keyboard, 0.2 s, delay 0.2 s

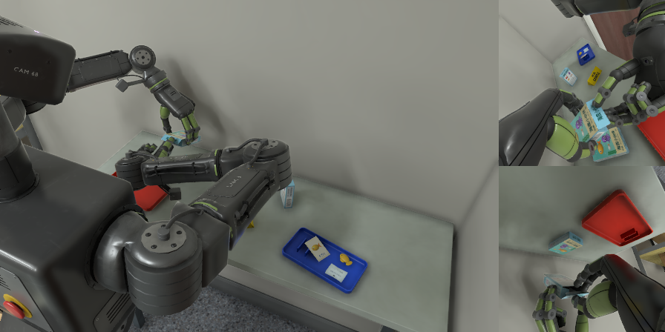R -208 629 825, 36 -10 93, -46 85 27, 12, tips 15 33 124, 24 60 125, 6 60 125, -10 40 66, -22 39 59. L -185 635 872, 3 100 -7, -87 6 48, 51, tips 17 -14 124, 24 -81 126, 7 -80 125, -10 -43 56, -22 -42 51. Base. Camera 773, 1 65 76, 100 -1 0

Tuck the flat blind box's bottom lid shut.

R> a1 s1 k1 q2 j1 x1 L> x14
